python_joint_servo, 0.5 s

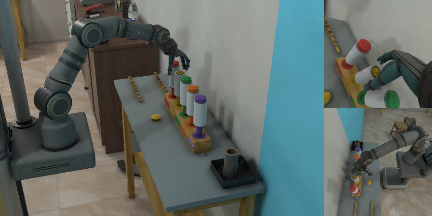R joints -26 30 -5 79 6 33 -5, 582 233 225, 0 0 -100, 92 40 0, 75, tips 12 -5 105, 18 83 106, 3 82 106. Torso joints 535. Base. Camera 87 -1337 979, 23 84 -50, 96 -27 -1
arm.servo_j([-0.450, 0.529, -0.081, 1.384, 0.099, 0.582, -0.083])
arm.gripper.move(0.075)
arm.move_thumb(0.012, -0.005, 0.105)
arm.move_index(0.018, 0.083, 0.106)
arm.move_middle(0.003, 0.082, 0.106)
torso.move(0.535)
base.move(0.000, 0.000, 0.000)

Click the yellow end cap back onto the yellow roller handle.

arm.servo_j([-0.506, 0.258, -0.052, 1.863, 0.071, 0.377, -0.084])
arm.gripper.move(0.080)
arm.move_thumb(0.013, -0.008, 0.105)
arm.move_index(0.018, 0.086, 0.106)
arm.move_middle(0.003, 0.086, 0.105)
